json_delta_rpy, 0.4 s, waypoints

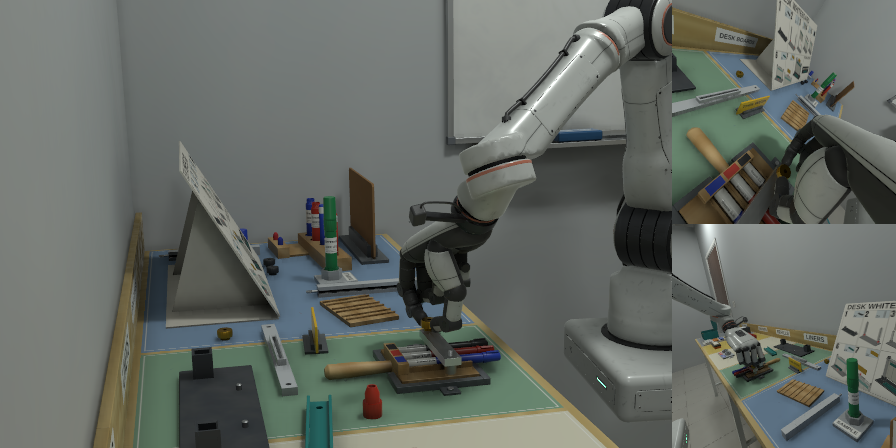R 476 185 42, 1 0 -100, 37 -93 0, 8, tips 24 45 155, 27 85 156, 9 63 98, -14 59 88, -31 58 80. Base. Camera 683 1458 483, -5 -98 -21, -100 6 -3

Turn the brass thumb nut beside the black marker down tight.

{"arm": {"position": {"x": 0.7, "y": 0.3, "z": 0.6}, "rotation": {"roll": -0.1, "pitch": 0.5, "yaw": 0.0}, "grip": 0.11, "thumb": {"thumb_x": 1.7, "thumb_y": -4.6, "thumb_z": 0.2}, "index": {"index_x": -1.1, "index_y": 5.6, "index_z": 0.1}, "middle": {"middle_x": 0.0, "middle_y": 0.0, "middle_z": -1.6}, "ring": {"ring_x": 0.0, "ring_y": 0.0, "ring_z": 0.2}, "little": {"little_x": 0.9, "little_y": 0.0, "little_z": -0.9}}, "base": {"forward": 0.2, "left": -0.5, "turn_left": 0.0}}
